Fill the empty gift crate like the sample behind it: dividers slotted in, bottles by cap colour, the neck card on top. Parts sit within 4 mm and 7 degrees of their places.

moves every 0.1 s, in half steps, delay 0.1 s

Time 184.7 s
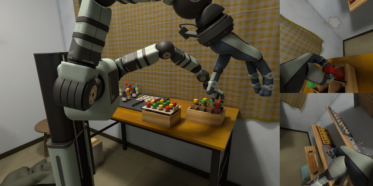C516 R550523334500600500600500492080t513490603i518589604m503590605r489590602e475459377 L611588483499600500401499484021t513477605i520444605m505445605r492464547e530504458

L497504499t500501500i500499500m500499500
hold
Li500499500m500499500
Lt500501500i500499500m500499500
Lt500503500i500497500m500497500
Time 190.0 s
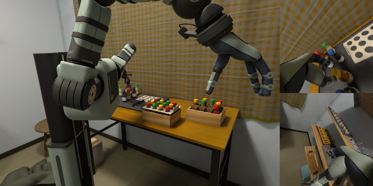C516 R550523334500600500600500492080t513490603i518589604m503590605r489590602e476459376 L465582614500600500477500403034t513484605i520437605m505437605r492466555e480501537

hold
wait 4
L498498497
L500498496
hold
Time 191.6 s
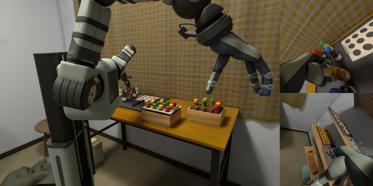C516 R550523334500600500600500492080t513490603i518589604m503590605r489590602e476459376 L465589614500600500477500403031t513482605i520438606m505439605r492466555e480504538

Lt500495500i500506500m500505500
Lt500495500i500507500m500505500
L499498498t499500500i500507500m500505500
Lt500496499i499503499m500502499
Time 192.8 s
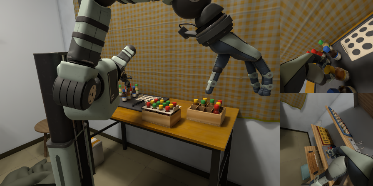C516 R550523334500600500600500492080t513490603i518589604m503590605r489590602e476459376 L465588614500600500477500403021t513477605i520444605m506444605r492466551e480503538

L529462470500508500500r500500498
L553468449500514500500
L569474435500518500500
L575478429498520501500r500499498
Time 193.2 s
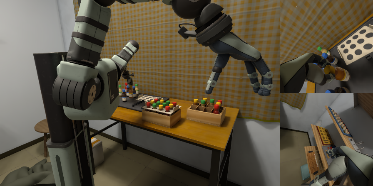C516 R550523334500600500600500492080t513490603i518589604m503590605r489590602e476459376 L475581604500600501468501405021t513477605i520444605m506444605r492466549e488495531

L576480428498520501500
L575480429500520500500
L574480428499518498500
L574480428499518498500r500499499
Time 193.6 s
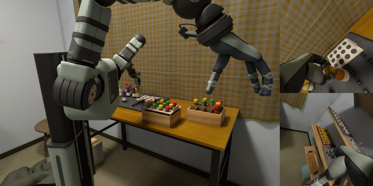C516 R550523334500600500600500492080t513490603i518589604m503590605r489590602e476459376 L493577588500600500454500411021t513477605i520444605m506444605r492465547e499487519

L575480429500520500500
L575480429500520500500
L575480429500520500500
L575478429500518500500
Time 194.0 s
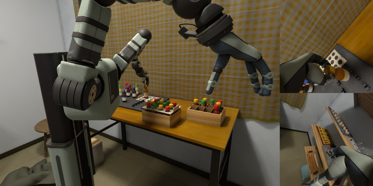C516 R550523334500600500600500492080t513490603i518589604m503590605r489590602e476459376 L510573573500600501441500419021t513477605i520444605m506444605r492464546e507482506

L575478429497518499500
L575480429497520499500
L575480429500520500500
L575480429500518500500
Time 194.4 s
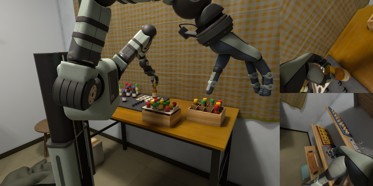C516 R550523334500600500600500492080t513490603i518589604m503590605r489590602e476459377 L527569557500600500430500428021t513477605i520444605m506444605r492464546e512479490

L575480429499518498500e520500431
L573480430499520498500
L575480429500520500500
L575478429500520500500
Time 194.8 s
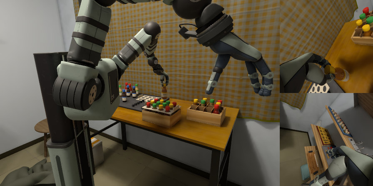C516 R550523334500600500600500492080t513490603i518589604m503590605r489590602e475459377 L545566542500600500420500439021t513477605i520444605m506444605r492464546e516478475

L575480429499518498500
L576480431499518498500
L574480432500520500500
L574480432502520499500e505514453
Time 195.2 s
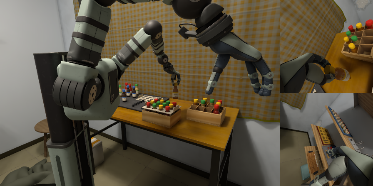C516 R550523334500600500600500492080t513490603i518589604m503590605r489590602e475459377 L560562528500600499413500450021t513477605i520444605m506444605r492464546e516479466

L575480429501518497500
L575480429499518498500
L576478431499520498500
L574480432500520500500
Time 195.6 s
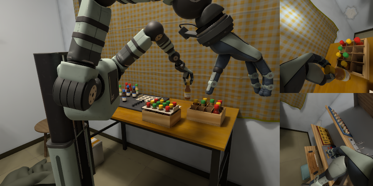C516 R550523334500600500600500492080t513490603i518589604m503590605r489590602e475459377 L579558510500600500406500465021t513477605i520444605m506444605r492464546e516482456

L574480432500518500500
L574480432499518498500
L571484434499518498500
L563490441499516498500
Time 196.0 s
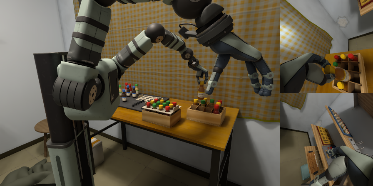C516 R550523334500600500600500492080t513490603i518589604m503590605r489590602e475459377 L596554495500600500402500479021t513477605i520444605m506444605r492464546e518484454

L539508464499510498500
L514522485
L502516496500502500500
hold
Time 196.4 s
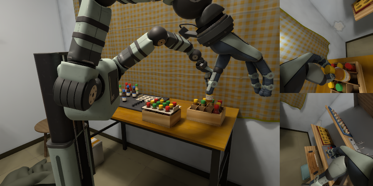C516 R550523334500600500600500492080t513490603i518589604m503590605r489590602e475459377 L602558490500600499401500484021t513477605i520444605m506444605r492464546e521487455

hold
hold
hold
hold
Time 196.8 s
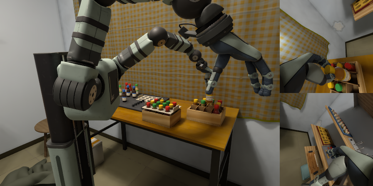C516 R550523334500600500600500492080t513490603i518589604m503590605r489590602e475459377 L602558490500600499401500484021t513477605i520444605m506444605r492464546e521488455

hold
hold
hold
hold
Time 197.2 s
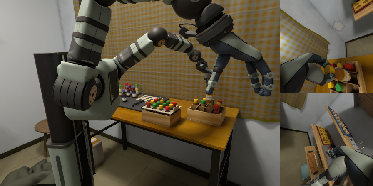C516 R550523334500600500600500492080t513490603i518589604m503590605r489590602e475459377 L602558490500600499401500484021t513477605i520444605m506444605r492464546e521488455

L497496502
hold
hold
L497498499
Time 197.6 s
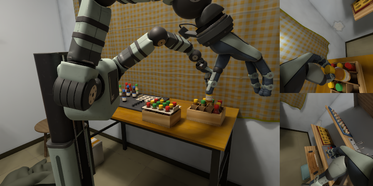C516 R550523334500600500600500492080t513490603i518589604m503590605r489590602e475459377 L602557490500600499401500484021t513477605i520444605m506444605r492464546e521487455

L497502499
L496516498e509516492
L496532498
L496542498
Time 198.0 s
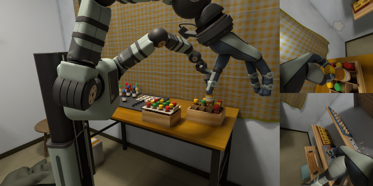C516 R550523334500600500600500492080t513490603i518589604m503590605r489590602e475459377 L601560490500600500401500484021t513477605i520444605m506444605r492464546e521489454

L497544499500498500500
L496540500
L496532500
L497530499
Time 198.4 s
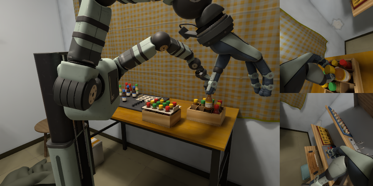C516 R550523334500600500600500492080t513490603i518589604m503590605r489590602e475459377 L601571490500600499401500483021t513477605i520444605m506444605r492464546e524494453

L497526499
L497516499
hold
hold
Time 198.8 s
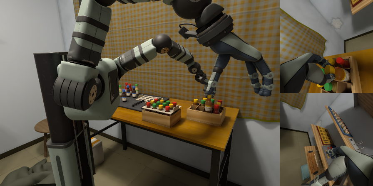C516 R550523334500600500600500492080t513490603i518589604m503590605r489590602e475459377 L601575490500600499401500483021t513477605i520444605m506444605r492464546e525496453

hold
L498516501
L498538501501502502500
L499550498
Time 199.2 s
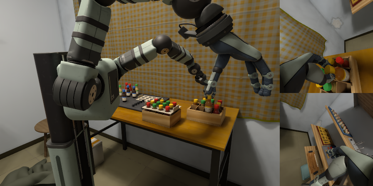C516 R550523334500600500600500492080t513490603i518589604m503590605r489590602e475459377 L601579490499600500401499484021t513477605i520444605m506444605r492464546e527498454

L499552498
L497542499
L497528499t500490497i500505499m499505498
L498514501t500497499i500502499m500502499
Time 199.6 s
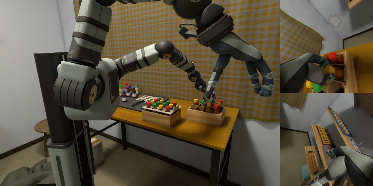C516 R550523334500600500600500492080t513490603i518589604m503590605r489590602e475459377 L601589490499600500401499484021t513477605i520444605m505444605r492464546e529504454

L497506499t500501500i500499500m500499500
hold
Li500499500m500499500
Lt500501500i500499500m500499500
